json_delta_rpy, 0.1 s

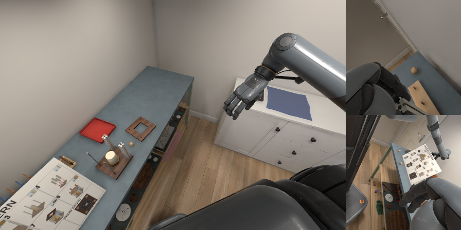R 370 -400 405, -1 0 -100, -17 99 0, 64, tips 17 6 124, 27 87 125, 6 87 125, -16 87 121. L 395 717 152, -1 -1 -100, 71 -70 0, 18, tips 17 -29 123, 25 -63 124, 6 -64 124, -14 -59 121. Base. Camera 123 -27 803, 61 -23 -76, -35 -94 0

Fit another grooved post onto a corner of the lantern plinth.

{"right": {"grip": 0.67}, "left": {"grip": 0.02, "thumb": {"thumb_x": 0.1, "thumb_y": -1.4, "thumb_z": -0.6}, "index": {"index_x": 0.1, "index_y": 2.6, "index_z": -0.7}, "middle": {"middle_x": 0.0, "middle_y": 2.1, "middle_z": -0.8}}}
